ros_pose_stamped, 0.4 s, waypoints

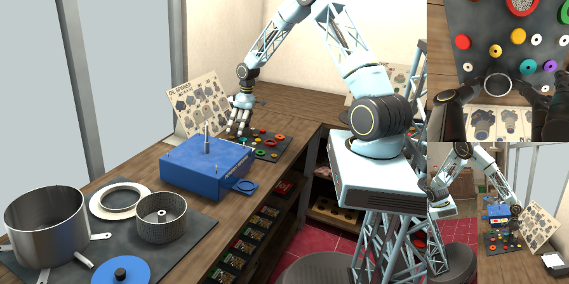R 517 -486 61, 2 3 -100, 29 96 4, 50, tips 0 -38 176, 30 117 163, 0 35 178, -30 116 165. Base. Camera 376 1023 755, 17 -87 -46, -98 -20 1
pose: {position: {x: 0.5172, y: -0.4857, z: 0.0609}, orientation: {x: 0.146, y: 0.989, z: 0.017, w: 0.007}}
gripper: {position: 0.0500}
thumb: {thumb_x: 0.0000, thumb_y: -0.0382, thumb_z: 0.1756}
index: {index_x: 0.0303, index_y: 0.1167, index_z: 0.1634}
middle: {middle_x: 0.0000, middle_y: 0.0351, middle_z: 0.1777}
ring: {ring_x: -0.0303, ring_y: 0.1157, ring_z: 0.1647}
base: {forward: 0.0000, left: 0.0000, turn_left: 0.000}

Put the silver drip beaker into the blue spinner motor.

pose: {position: {x: 0.5134, y: -0.4751, z: 0.0908}, orientation: {x: 0.144, y: 0.989, z: 0.017, w: 0.007}}
gripper: {position: 0.0352}
thumb: {thumb_x: 0.0000, thumb_y: -0.0264, thumb_z: 0.1726}
index: {index_x: 0.0303, index_y: 0.1038, index_z: 0.1720}
middle: {middle_x: 0.0000, middle_y: 0.0164, middle_z: 0.1727}
ring: {ring_x: -0.0303, ring_y: 0.1081, ring_z: 0.1702}
